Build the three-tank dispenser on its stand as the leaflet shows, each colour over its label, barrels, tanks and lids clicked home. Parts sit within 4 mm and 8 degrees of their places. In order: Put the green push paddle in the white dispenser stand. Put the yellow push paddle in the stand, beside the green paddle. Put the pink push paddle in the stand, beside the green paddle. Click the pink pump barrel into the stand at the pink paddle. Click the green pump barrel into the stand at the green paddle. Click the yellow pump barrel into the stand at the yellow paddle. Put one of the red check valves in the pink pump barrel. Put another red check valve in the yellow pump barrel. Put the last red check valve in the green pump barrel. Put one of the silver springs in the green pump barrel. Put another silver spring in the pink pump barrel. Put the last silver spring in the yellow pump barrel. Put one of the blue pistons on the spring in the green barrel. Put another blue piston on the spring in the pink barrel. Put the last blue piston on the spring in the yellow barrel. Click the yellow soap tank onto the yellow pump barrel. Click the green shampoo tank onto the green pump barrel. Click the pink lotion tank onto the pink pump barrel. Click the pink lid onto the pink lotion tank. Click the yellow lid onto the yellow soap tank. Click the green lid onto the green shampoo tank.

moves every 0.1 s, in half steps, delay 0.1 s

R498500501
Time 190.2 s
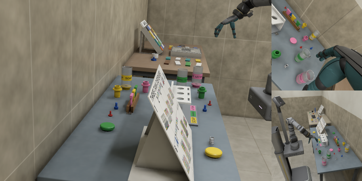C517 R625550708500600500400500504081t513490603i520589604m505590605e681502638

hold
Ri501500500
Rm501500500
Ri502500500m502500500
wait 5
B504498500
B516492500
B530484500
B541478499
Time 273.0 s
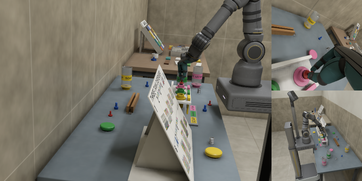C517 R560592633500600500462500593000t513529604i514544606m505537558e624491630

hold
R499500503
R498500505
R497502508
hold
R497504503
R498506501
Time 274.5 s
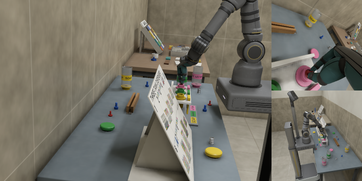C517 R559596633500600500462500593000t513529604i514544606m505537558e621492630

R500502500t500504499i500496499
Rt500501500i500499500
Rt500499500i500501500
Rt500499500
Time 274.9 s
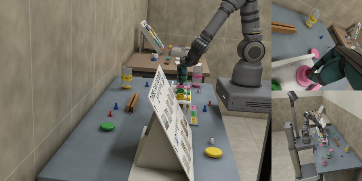C517 R559597633500600500462500593000t512528604i514545606m505537558e620492630

R499500503t500498500i500502500
R496498502t500497500i500503500
R485482496500496500500t500494500i499507500m500500501
R467468486500490500500t500492500i499511500m500500502
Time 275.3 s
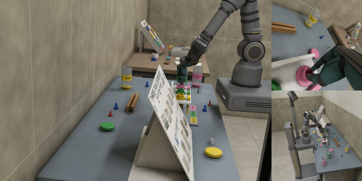C517 R559597633500600500462500593004t512526604i514547606m505537558e620492630

R435470468500478500500t500495500m500499503
R404484454500468500500t501498500m500500502
R382504444500458500500m500500502
R377516442500452500500
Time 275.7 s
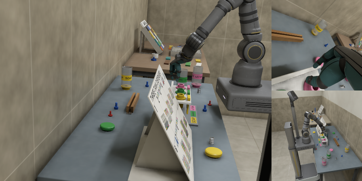C517 R548592628500600500451500587014t513520604i513557606m505536561e618492630

R380522445498450501500
R386524447499448503500m500500501
R391524449499448503500e429540504
R394524450499448503500
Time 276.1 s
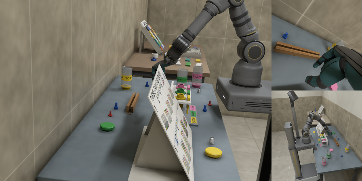C517 R529596618501600500429500570014t513520604i513558606m505536562e604498629

R394522451499448503500
R394522451499448503500
R394522450498448501500
R393524448498448501500
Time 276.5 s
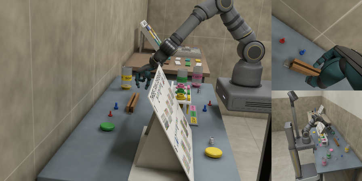C517 R511600610500600501411500546014t513520604i513558606m505536562e593505630

R388526448498448501500
R386532447499448503500
R385546445499450503500
R391564449499454503500
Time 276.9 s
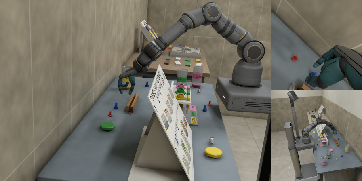C517 R493605601501600501402501518014t513520604i513558606m505536562e582518631

R417578463499464503500
R449580479499474503500
R477558493
hold
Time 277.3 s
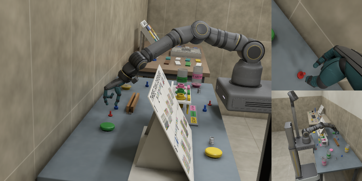C517 R480617595501600501400501498014t513520604i513558606m505536562e572538629

hold
hold
hold
hold
R500512500t500505500i500493500
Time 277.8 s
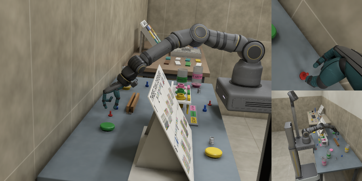C517 R480619595500600501400500497014t513520604i513558606m505536562e571542629

R503524501
R503528501i500493499
R501522502t500504500i501492499
R501514502t500504500
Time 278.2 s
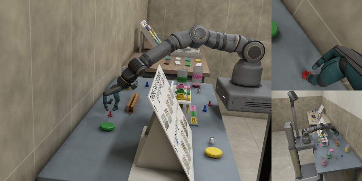C517 R480622594500600500400500497007t513525604i513551606m505536562e571543628

Rt500504500i501495500
Rt499504500i500496500
Rt499505500i500496500
Rt500503499i500497499m500500499
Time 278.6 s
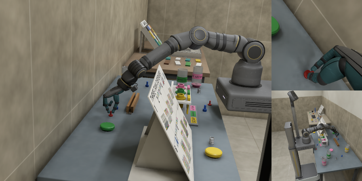C517 R480624594500600500400500497000t513528605i514546606m505536562e571544628

Rt501503498i501496498m500500498
Rt501507498i501493497m500500497
hold
Ri501497499m500500498
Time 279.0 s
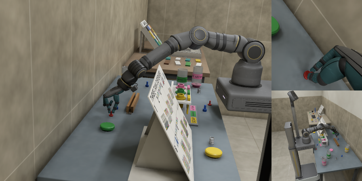C517 R480624595500600500400500497000t513527605i514542605m505536561e571544628

R501494502
R508472503
R518446505i500497499m500500498e512448521
R549430515498506501500
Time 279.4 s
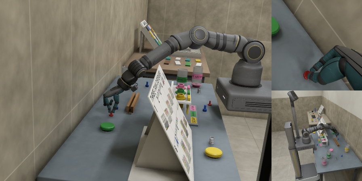C517 R480623595500600500400500497000t513528605i515542605m505536559e571543628

R580428525498512501500
R606434535500520500500
R619442540501524497500
R625446538501526497500
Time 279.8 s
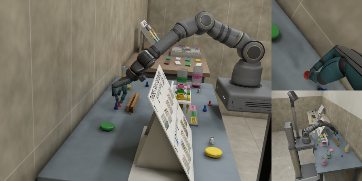C517 R490612597499600500400499502000t513528605i514543605m505536557e577525631

R626446531501528497500e588396495
R627444519499530498500e592410495
R629444509499530498500e594420495
R628444497501530497500
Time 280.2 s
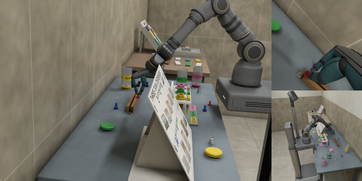C517 R511602602499600500402499517000t513528605i514543605m505536557e592507630

R627446484501528497500
R626448473501528497500
R625450465501526497500
R623462462501524497500
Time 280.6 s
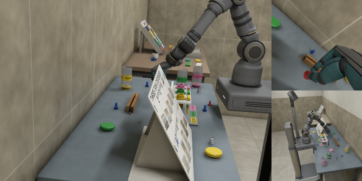C517 R532593600499600500406499533000t513528605i514543605m505536557e608496628

R616476460501522497500
R587504469501516497500
R555526481499510498500
R526530490499506498500
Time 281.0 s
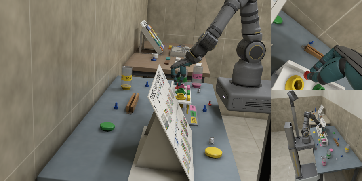C517 R551589594499600500410499545000t513528605i514543605m505536557e620492627

hold
R502506499
hold
hold
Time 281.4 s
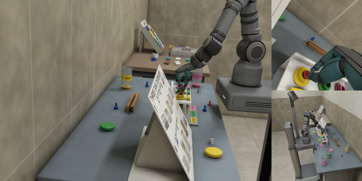C517 R554592593500600500412500547000t513528605i514543605m505536557e618492626

hold
R495502504
R494502505
R494502505
hold
R497504503
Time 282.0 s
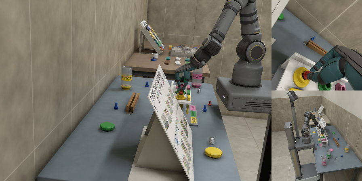C517 R554593593500600500412500547000t513528605i514543605m505536557e618493626

R499510503
R498514501
R498514501
R498514501
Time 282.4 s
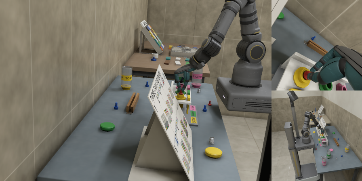C517 R553594594500600500412500547000t513528605i514543605m505536557e617493625

R499514503
hold
hold
hold
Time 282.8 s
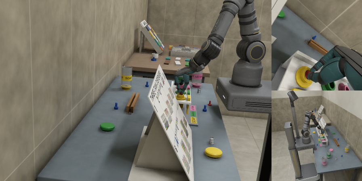C517 R553596594500600500412500547000t513528605i514543605m505536557e615494625

hold
R500502500t501505499i500499500
Rt500501500i500500501
Rt500499500i500501500
R499500503t500498500i500501500
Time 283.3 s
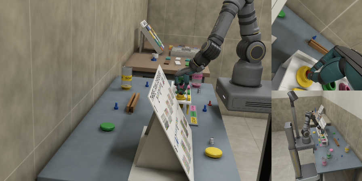C517 R553597593500600500412500547000t513528605i514544606m505536557e614494625

Rt500498500i500502501
R499496503t500498500i499504501
R499480503t500493499i498515500m500500502
R498464501t500491499i498514499m500500504
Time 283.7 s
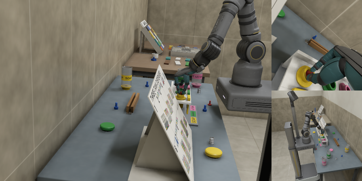C517 R553597594500600500412500547003t512525605i514545606m505536557e614494625

R498458501t500495499i499511499m500500502
R500464500t500499500m500500502
Rt500502500m500500502
R499490503
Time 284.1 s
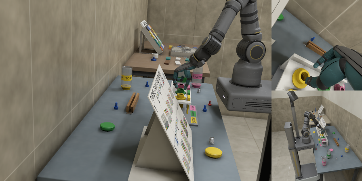C517 R553591593500600500412500547016t512518604i512558605m505536560e619492626

hold
hold
hold
hold
B494495500
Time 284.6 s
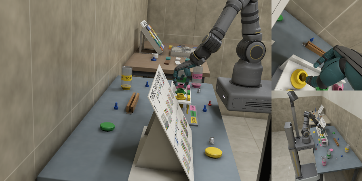C517 R553590594500600500412500547015t512520605i512559605m506536562e620492626

B485486500
B474476500
B465468500
R503498503 B458462501
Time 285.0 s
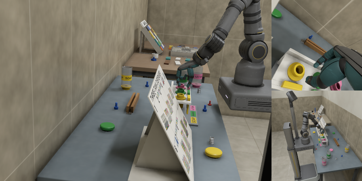C517 R559590598500600500412500547015t512520605i512559605m506536562e626492631

B455459501
B455459500
B457461500
B462465501
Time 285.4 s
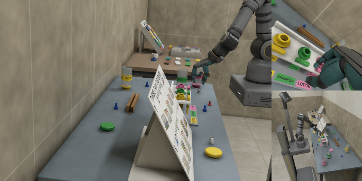C517 R578590614500600500412500547015t512520605i512559605m506536562e645492647

B470472501
B480482500
B490492500
hold
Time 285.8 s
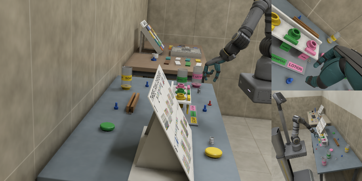C517 R592590626499600500412500547015t512520605i512559605m506536562e658492658

hold
hold
hold
hold
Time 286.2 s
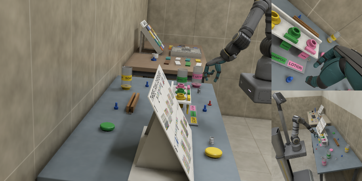C517 R593590626500600500412500547015t512520605i512559605m506536562e659492658

hold
R505516520500510500500
R511534539500522500500
R518548555500534500500
R518552560500542500500
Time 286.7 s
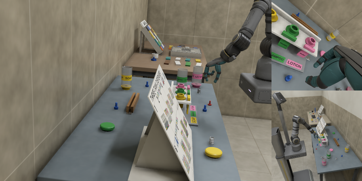C517 R593592628500600500414500551015t512520605i512559605m506536562e658492658

R520552559500546500500
R518552555500546500500
R518552555500546500500
R518554554500546500500
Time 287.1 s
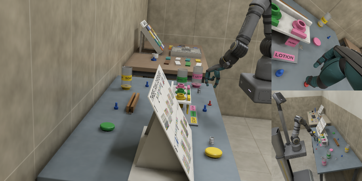C517 R597601638500600500429500570015t512520605i512559605m506536562e653494657

R517558556502548499500
R518562554502546499500
R514566546500538500500
R511564534500530500500
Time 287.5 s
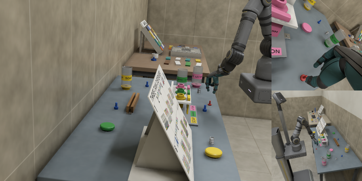C517 R600611646500600500450500587015t512520605i512559605m506536562e644498656

R505546522500518500500
R503524512
hold
hold
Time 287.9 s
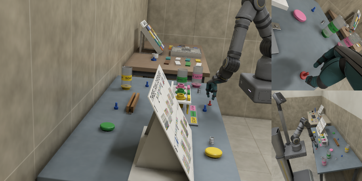C517 R601619651500600500462500593015t512520605i512559605m506536562e637503654

hold
R498512501t500503500i500497500
R498522501t500505500i500495500
R498526501t500505500i500495500
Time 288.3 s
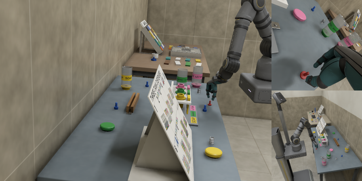C517 R601620651500600500462500593013t512521605i512558605m506536562e637503654

R498522501t500505500i500494500
R500514500t500504500i501494500
Rt500504500i501494500
Rt500504500i501494500m500500501
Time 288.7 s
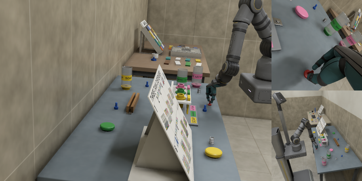C517 R601624651500600500462500593004t513527605i513551606m506536562e634505653

Rt500505500i501494500
Rt500505500i501494500
Rt500502499i500497499
Rt500504498i500495497m500500498
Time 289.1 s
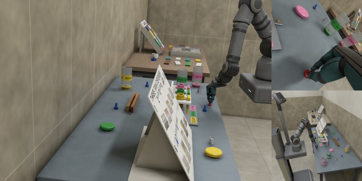C517 R601624651500600500462500593000t513530605i514546606m506536563e634506653

Ri500496498
Rm500500497
R498496501t501504499m500500497
R498472501500498500500
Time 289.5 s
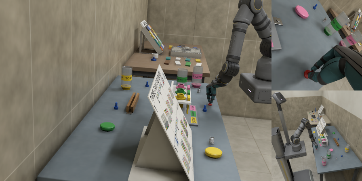C517 R601624651500600500462500593000t512530604i514546606m506536560e634506653

R496442500500492500500
R488412492500484500500
R476394480500476500500
R458394464500470500500
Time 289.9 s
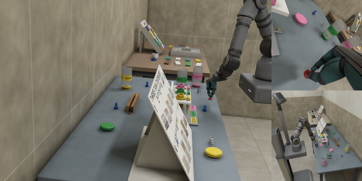C517 R600614650500600500457500590000t513530604i514546606m506536558e640501655

R440404450500464500500
R423422436499460498500
R412438426499460498500
R405452420500458500500
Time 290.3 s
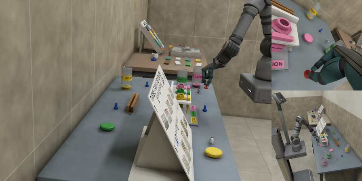C517 R590599641500600500440500580000t513530604i514546606m506536558e649495658

R404462418500458500500
R401466417501458502500e450528492
R401470417498460501500
R399474418498464501500
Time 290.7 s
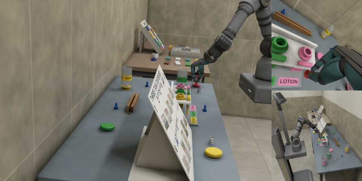C517 R574592627501600501423500563000t513530604i514546606m506536558e643498656

R406482422498468501500
R423502436499476503500
R447520456499484503500
R470522476
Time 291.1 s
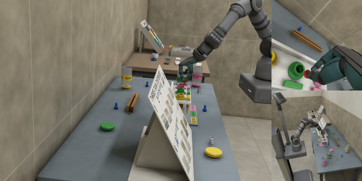C517 R559590615501600500413500549000t513530604i514546606m506536558e634505653

hold
hold
hold
hold
R501500502
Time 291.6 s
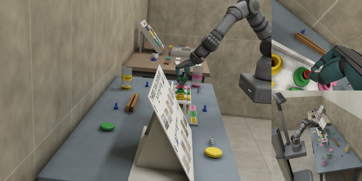C517 R557592613500600500412500547000t513530604i514546606m506536558e631509652

R499500503
R499504503
R499508503
R499512503
R499514503
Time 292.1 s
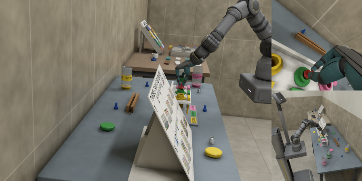C517 R557593613500600500412500547000t513530604i514546606m506536558e630509651

R501514502
R501514502
R501512502
hold
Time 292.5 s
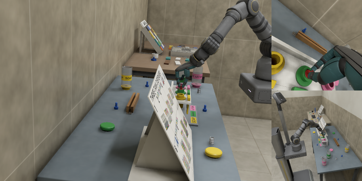C517 R557596613500600500412500547000t513530604i514546606m506536558e630510651

hold
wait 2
Rt500502499i500498499
R499500503t500501500i500499500
Rt500499500i500501500
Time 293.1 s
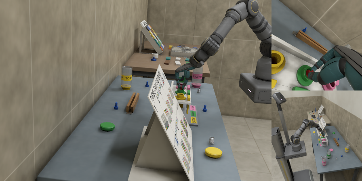C517 R557597613500600500412500547000t513529604i514546605m506536558e629510651

Rt500498500i500502500
Rt500497500i500502500
R502496504t500497500i499503500
R507482515500502500500t500492500i499510500m500500502
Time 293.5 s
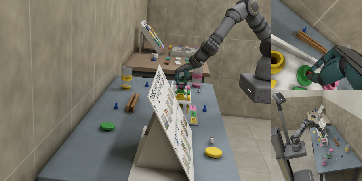C517 R557597613500600500412500547002t512527604i514548606m506536558e629510651

R514466531500506500500t500487500i499515500
R529468564500514500500t500490500
R541482596500520500500m500500502
R552500619499528498500
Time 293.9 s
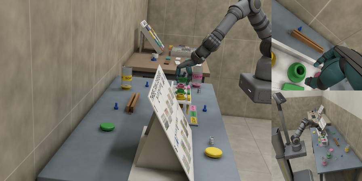C517 R559592619499600500414499551020t512516604i512562606m506536560e633506653

R556514628499532498500m500500502
R557520632499536498500
R557524632502538499500
R557524632502540499500
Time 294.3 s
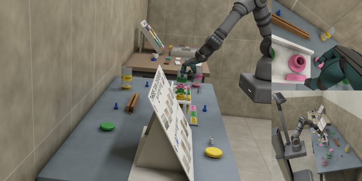C517 R569595640500600499425500566022t512515604i512563606m506536562e641499659

R558524629502540499500
R558524629500540500500
R558524629500540500500
R558524629499540498500e515492528
